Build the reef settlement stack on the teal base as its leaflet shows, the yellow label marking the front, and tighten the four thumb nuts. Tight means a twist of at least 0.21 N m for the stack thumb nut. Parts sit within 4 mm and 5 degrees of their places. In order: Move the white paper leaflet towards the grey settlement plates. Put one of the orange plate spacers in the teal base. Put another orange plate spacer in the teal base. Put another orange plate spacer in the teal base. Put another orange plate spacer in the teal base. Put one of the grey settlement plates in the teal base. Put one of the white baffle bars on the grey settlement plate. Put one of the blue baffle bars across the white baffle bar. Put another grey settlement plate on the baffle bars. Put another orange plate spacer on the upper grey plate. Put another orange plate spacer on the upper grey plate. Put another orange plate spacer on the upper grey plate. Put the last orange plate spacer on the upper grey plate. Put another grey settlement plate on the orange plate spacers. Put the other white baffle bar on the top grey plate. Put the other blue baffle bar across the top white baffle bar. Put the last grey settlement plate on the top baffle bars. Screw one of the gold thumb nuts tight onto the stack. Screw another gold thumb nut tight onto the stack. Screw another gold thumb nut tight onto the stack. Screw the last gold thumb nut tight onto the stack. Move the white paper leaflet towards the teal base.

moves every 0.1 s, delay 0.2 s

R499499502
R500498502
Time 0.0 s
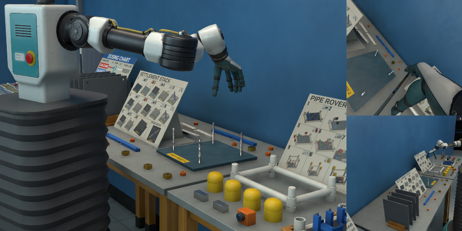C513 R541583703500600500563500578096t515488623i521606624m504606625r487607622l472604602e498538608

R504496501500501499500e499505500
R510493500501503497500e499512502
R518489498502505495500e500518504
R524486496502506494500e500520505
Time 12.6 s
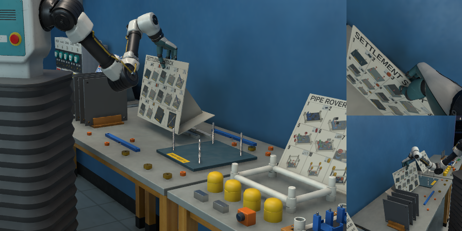C513 R491576833500600500578500563000t516539623i521552625m503549623r488547621l473548609e448575760

hold
hold
R498497499
hold
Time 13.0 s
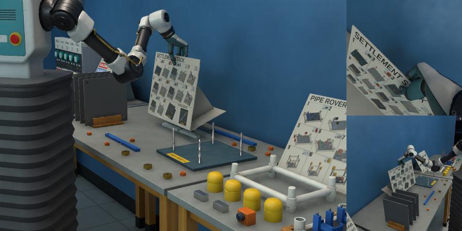C513 R500574837500600500578500563000t516539623i521552625m503549623r488547621l473549609e450572763

B501501500
B504504500
R498497500t501529485m502493496l500499500 B509510500
B517518500
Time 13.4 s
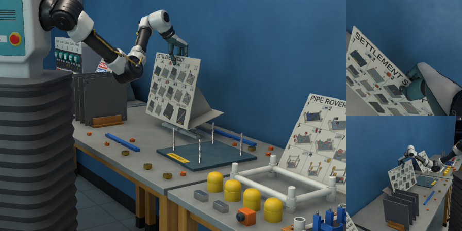C513 R500574837500600500578500563000t516539623i521552625m503549623r488547621l473549609e450572763

B524526500
B530532500
B535538500
B540543500
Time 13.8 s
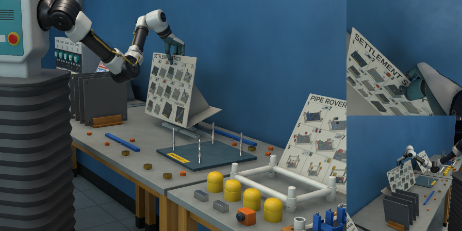C513 R495574844500600501578499563000t516539623i521552625m506550623r488547621l472548609e445572771

B544547500
B546549500
B547550500
B547550500
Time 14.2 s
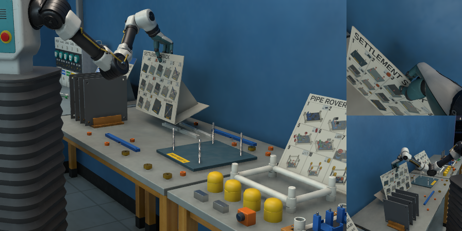C513 R479574868500600501578499563000t516539623i521551625m506550623r488547621l472548609e428572798

B546550500
B544548500
B541544500
B537539500
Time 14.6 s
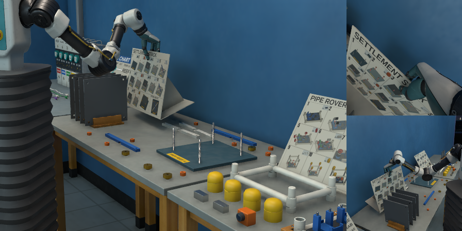C513 R466574891500600500578500563000t516539623i521551625m506550623r488547621l472548609e416572816

B532534500
Rt500529486i498481491l500501500 B527528500
B521522500
B513514500
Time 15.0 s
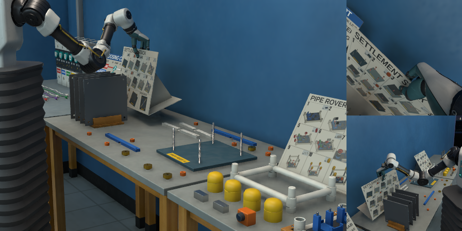C513 R453574911500600500578500563000t516539623i521551625m506550623r488547621l472548609e404572835

B506507500
Ri497483491l500499500
hold
hold
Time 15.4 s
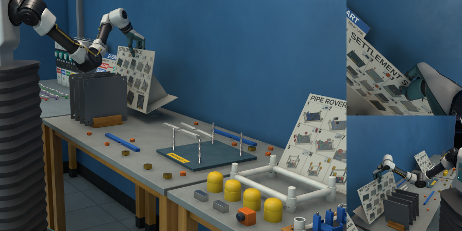C513 R448574919500600500578499563000t516538624i522551625m506550623r488548621l472549609e399572843

hold
hold
hold
Ri498482491m499492495l500501500
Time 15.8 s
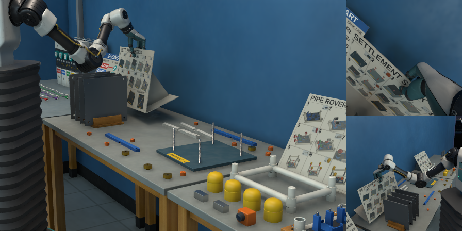C513 R448574918500600500578500563000t516539624i521552625m506550623r488547621l472548609e399572844

hold
hold
hold
R498503497
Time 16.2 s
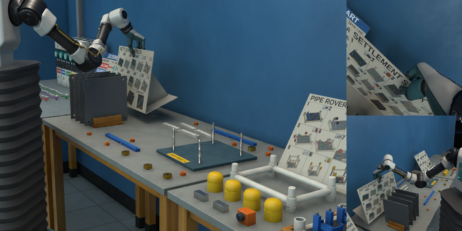C513 R448574918500600500578500563000t516539624i521551625m505549623r488547621l473549609e399572844

R498510494
R499517494
R500521497
R502523500
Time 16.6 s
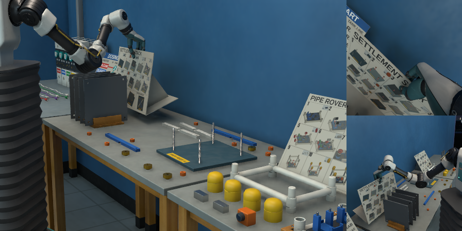C513 R448577917500600500578499563000t516539624i521551625m504549623r488547621l472549609e399573842

R505521504499500501500
R511516508498501503500
R517510512497501505500
R520507513497501505500
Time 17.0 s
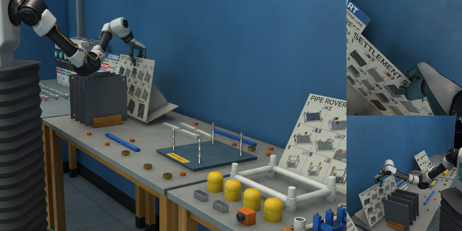C513 R450587918499600499578501563000t516539624i521551625m504549623r488547621l472549609e398575840

R519508512497501505500
R517509512497501505500
R516510511497501505500
R515510511497501504500
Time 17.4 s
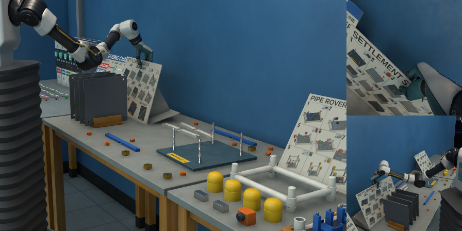C513 R459591923491600495578510561000t515539623i521551625m504550623r488548621l472549609e399567850

R514510510497501504500
R507507506t500528486i498483492m501491495r501495498l501499500
hold
hold
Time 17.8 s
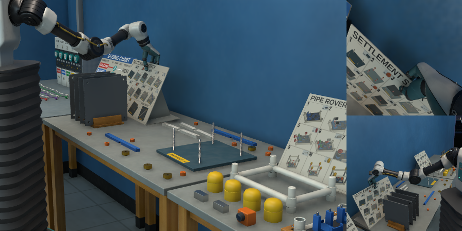C513 R465594927485599491578517560000t515539623i521551625m504550623r488548621l472550609e400558857

hold
R497500499t499515494i498492496m498495497r500497499
Rt499500500i499500500m499500500r500501500l499500500
Rt500498500i500502500m500502500r500502500l500502500
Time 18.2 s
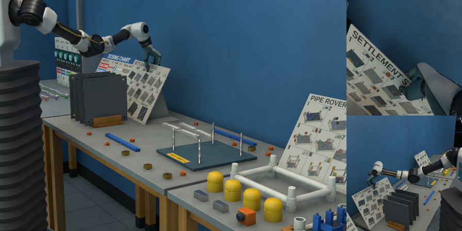C513 R465595927485598491578518560000t516538624i523551625m507550623r488548622l473549609e400557859

R498500499t500496500i501504500m502504500r500503499l500504500
Rt499490500i501512500m501512501r500515500l501514500
Rt499483500i499520499m500518501r500522500l498523500
Rt499488500i499516499m499515501l500518500
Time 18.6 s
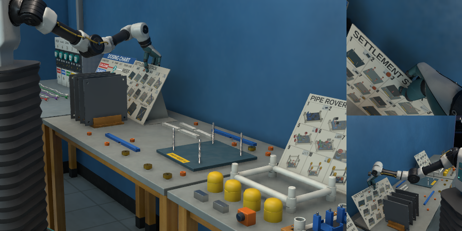C513 R465596927485598491578518560003t516536624i523554626m507553623r488550621l473551609e400557859

Rt500494501i498508500m498509501
Ri499501501m498503501l501503499
hold
R500494500t500501500
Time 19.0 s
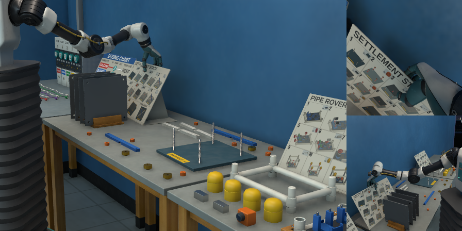C513 R465595927485598491578517560035t515522624i522572625m506570625r488571622l473572610e400557858

R504487502m499500500
R507480504
R508476505
R508477506
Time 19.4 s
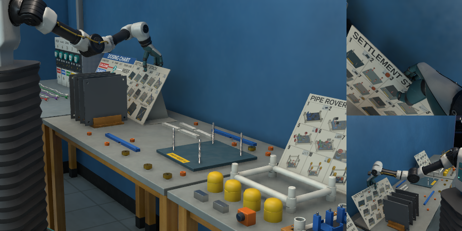C513 R467593928485598491578518560034t515522625i521572626m504571625r488572622l473574609e401553861

R507478505
R505483503
R502489501
hold
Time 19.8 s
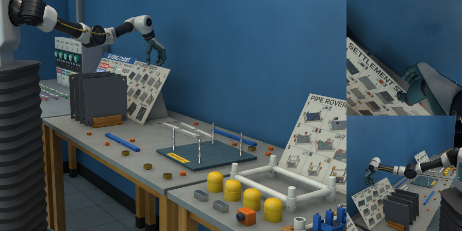C513 R470585930485598491578518560034t515522625i521572626m504571625r488572622l473574609e401545865

hold
hold
R497489498
R497480498
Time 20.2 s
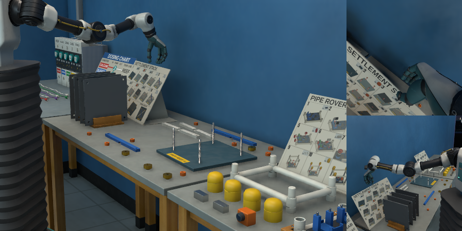C513 R471583931485598491578518560034t515522625i521572626m504571625r488572622l473574609e402542866

R497482499
hold
hold
R498498498
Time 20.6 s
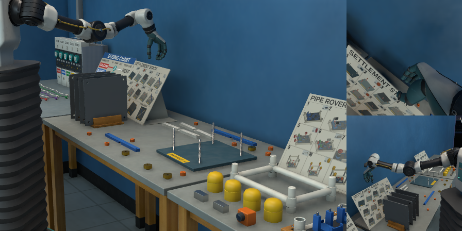C513 R471578931485598491578517560034t515522625i521572626m504571625r488572622l473574609e402541866

hold
hold
Rt500499500i500501500
Rt500492501i500510502m500506501r500495498l500499500
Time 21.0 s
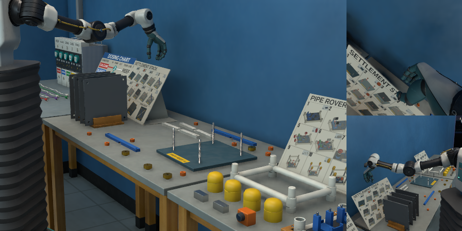C513 R471578931485598491578517560034t515522625i521572626m504571625r488572622l473574609e402542866

Rt499480502i501519502m501517502r501481487l502486496
Rt500471499i502528499m502528501r502470467l506468480
Rt500474497i502524497m502528499r502474453l506467462
Rm502519498r502489461l503482458
Rr501499478l501496475
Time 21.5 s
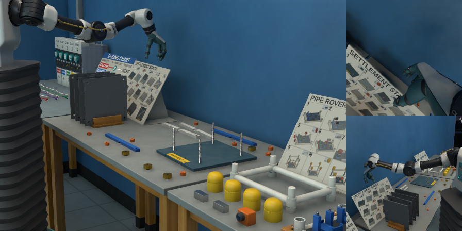C513 R471578931485598491578518560089t515495625i523600626m505598627r489541588l478542589e402542866

Rl500500491
Rl501500498
R496498499500497499500t500511501i500489500m500488499l500501496
R492497498502490498500
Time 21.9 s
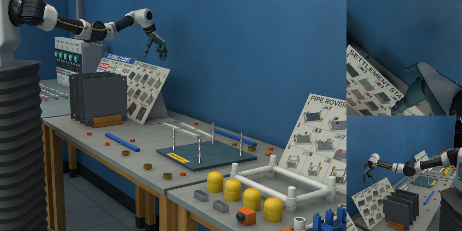C513 R471578931485598491578517560096t515488623i524604625m507606626r490540567l479538563e402542866

R487497497504483497500t500514501i500489500m500488500
R483497495505479497500t500512500i500490500m500487501
R480498493505477497500t500512500i500488500m500487500
R478497492505476497500t500512500i500489500m500488500
